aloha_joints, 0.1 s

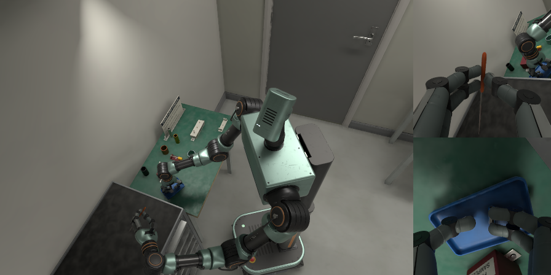R joints 25 2 54 2 -79 -12, 538 -256 13, 0 0 -100, 98 18 0, 15, tips 0 -17 130, 12 16 131, -12 15 131. L joints 33 3 84 76 -85 -17, 617 37 428, 22 -95 -22, -71 0 -71, 0, tips 0 10 146, 12 -7 146, -12 -8 146. Torso joints 868. Base. Camera 292 513 1533, -1 -58 -81, -98 18 -12
[0.571, 0.059, 1.472, 1.331, -1.481, -0.305, 0.00, 0.000, 0.010, 0.146, 0.012, -0.007, 0.146, -0.012, -0.008, 0.146, 0.431, 0.035, 0.946, 0.033, -1.374, -0.206, 0.12, 0.000, -0.017, 0.130, 0.012, 0.016, 0.131, -0.012, 0.015, 0.131, 0.868, 0.000, 0.000, 0.000]

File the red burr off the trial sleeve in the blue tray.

[0.571, 0.059, 1.471, 1.331, -1.481, -0.305, 0.00, 0.000, -0.005, 0.138, 0.012, 0.003, 0.142, -0.012, 0.005, 0.141, 0.450, 0.031, 0.929, 0.029, -1.375, -0.204, 0.12, 0.000, -0.016, 0.130, 0.012, 0.016, 0.131, -0.012, 0.016, 0.131, 0.868, 0.000, 0.000, 0.000]
